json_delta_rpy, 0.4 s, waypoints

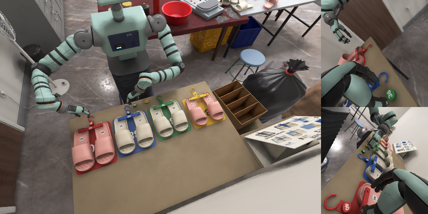R 466 -354 926, 1 2 -100, 25 97 2, 40, tips 12 13 104, 17 66 105, 3 66 106. L 416 -51 860, 0 -1 -100, -17 98 -1, 37, tips 13 -15 104, 18 -64 106, 4 -64 106. Base. Camera 988 -51 1715, -48 16 -86, 31 95 0

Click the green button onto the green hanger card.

{"right": {"position": {"x": 0.1, "y": 0.3, "z": -0.1}, "thumb": {"thumb_x": 0.1, "thumb_y": 0.1, "thumb_z": 0.0}, "index": {"index_x": 0.8, "index_y": -0.1, "index_z": 0.2}, "middle": {"middle_x": 0.0, "middle_y": 0.1, "middle_z": 0.0}}, "left": {"position": {"x": 0.2, "y": -0.9, "z": -33.9}, "rotation": {"roll": 0.1, "pitch": 0.1, "yaw": -8.2}, "thumb": {"thumb_x": 0.3, "thumb_y": 0.0, "thumb_z": 0.3}, "index": {"index_x": 0.5, "index_y": 0.7, "index_z": -0.2}, "middle": {"middle_x": 0.0, "middle_y": -0.1, "middle_z": 0.0}}, "base": {"forward": -0.1, "left": -0.1, "turn_left": 0.0}}
